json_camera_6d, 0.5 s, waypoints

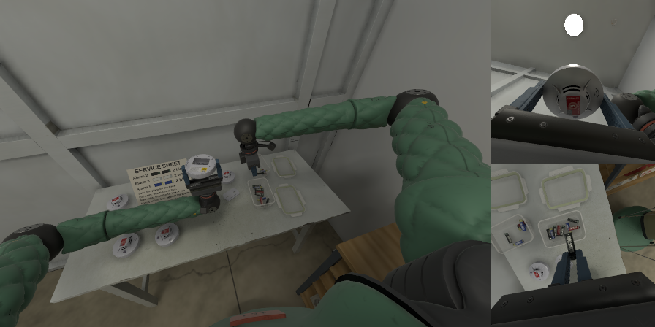R 37 36 717, 17 71 69, 17 67 -73, 13. L -149 10 550, 1 -74 -67, 96 -19 22, 99. Base. Head -17 42. Camera 759, 0 -74 -68
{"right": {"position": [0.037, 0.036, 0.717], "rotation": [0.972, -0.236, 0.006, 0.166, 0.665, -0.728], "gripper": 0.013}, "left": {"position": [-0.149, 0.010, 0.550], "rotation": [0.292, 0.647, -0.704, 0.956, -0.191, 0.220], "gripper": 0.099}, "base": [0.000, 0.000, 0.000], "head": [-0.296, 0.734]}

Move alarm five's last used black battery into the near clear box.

{"right": {"position": [0.063, 0.143, 0.830], "rotation": [0.955, -0.296, 0.012, 0.215, 0.665, -0.715], "gripper": 0.000}, "left": {"position": [-0.149, 0.011, 0.551], "rotation": [0.292, 0.647, -0.705, 0.957, -0.191, 0.220], "gripper": 0.089}, "base": [0.000, 0.000, 0.000], "head": [-0.294, 0.733]}
